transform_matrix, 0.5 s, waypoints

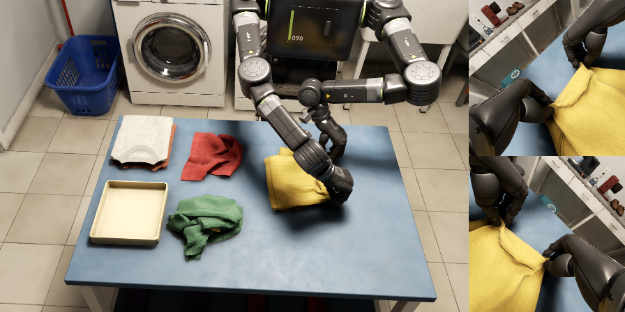R 540 97 39, -3 -4 -100, -29 96 -3, 0, tips 12 49 122, 23 59 127, 3 51 127, -12 47 122, -27 49 109. L 400 87 39, 15 -8 -98, -31 -95 3, 0, tips 18 -40 125, 22 -55 127, 5 -52 125, -13 -47 121, -28 -49 109. Base. Camera 1363 -101 1034, -68 -7 -73, -12 99 2
right matrix: -0.955 -0.294 -0.027 0.540 -0.293 0.955 -0.041 0.097 0.038 -0.032 -0.999 0.039; gripper: 0.000; thumb: 0.012 0.049 0.122; index: 0.023 0.059 0.127; middle: 0.003 0.051 0.127; ring: -0.012 0.047 0.122; little: -0.027 0.049 0.109
left matrix: 0.940 -0.305 0.152 0.400 -0.295 -0.952 -0.083 0.087 0.170 0.033 -0.985 0.039; gripper: 0.000; thumb: 0.018 -0.040 0.125; index: 0.022 -0.055 0.127; middle: 0.005 -0.052 0.125; ring: -0.013 -0.047 0.121; little: -0.028 -0.049 0.109
base: 0.000 0.000 0.000

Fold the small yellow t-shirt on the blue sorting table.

right matrix: -0.955 -0.295 -0.026 0.539 -0.294 0.955 -0.041 0.103 0.036 -0.031 -0.999 0.032; thumb: 0.022 0.088 0.096; index: 0.019 0.029 0.112; middle: 0.005 0.034 0.118
left matrix: 0.940 -0.305 0.152 0.399 -0.296 -0.952 -0.081 0.093 0.169 0.031 -0.985 0.033; thumb: 0.022 -0.085 0.095; index: 0.018 -0.022 0.109; middle: 0.005 -0.041 0.118; ring: -0.013 -0.046 0.121
